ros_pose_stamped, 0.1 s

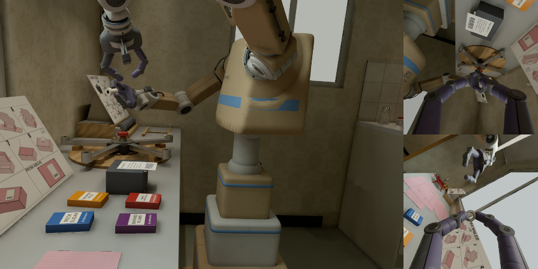R 466 101 1079, 15 97 18, 45 -23 86, 11, tips 0 -13 146, 0 14 146. L 398 240 1132, -2 -74 -68, 94 22 -27, 21, tips 0 24 144, 0 -14 143. Base. Camera 254 980 1125, -8 -98 -19, -100 7 6
right_pose: {position: {x: 0.4661, y: 0.1013, z: 1.0791}, orientation: {x: -0.207, y: -0.605, z: -0.758, w: 0.132}}
right_gripper: {position: 0.0106}
right_thumb: {thumb_x: 0.0000, thumb_y: -0.0135, thumb_z: 0.1456}
right_index: {index_x: 0.0000, index_y: 0.0137, index_z: 0.1463}
left_pose: {position: {x: 0.3979, y: 0.2396, z: 1.1319}, orientation: {x: 0.525, y: 0.750, z: -0.335, w: 0.222}}
left_gripper: {position: 0.0213}
left_thumb: {thumb_x: 0.0000, thumb_y: 0.0240, thumb_z: 0.1442}
left_index: {index_x: 0.0000, index_y: -0.0139, index_z: 0.1433}
base: {forward: 0.0000, left: 0.0000, turn_left: 0.000}

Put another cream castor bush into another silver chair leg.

right_pose: {position: {x: 0.4348, y: 0.0912, z: 1.1135}, orientation: {x: -0.079, y: -0.562, z: -0.820, w: 0.070}}
right_gripper: {position: 0.0000}
right_thumb: {thumb_x: 0.0000, thumb_y: -0.0065, thumb_z: 0.1432}
right_index: {index_x: 0.0000, index_y: 0.0020, index_z: 0.1420}
left_pose: {position: {x: 0.4111, y: 0.1907, z: 1.1618}, orientation: {x: 0.533, y: 0.702, z: -0.415, w: 0.225}}
left_gripper: {position: 0.0257}
left_thumb: {thumb_x: 0.0000, thumb_y: 0.0269, thumb_z: 0.1462}
left_index: {index_x: 0.0000, index_y: -0.0259, index_z: 0.1463}
base: {forward: -0.0001, left: 0.0002, turn_left: 0.000}
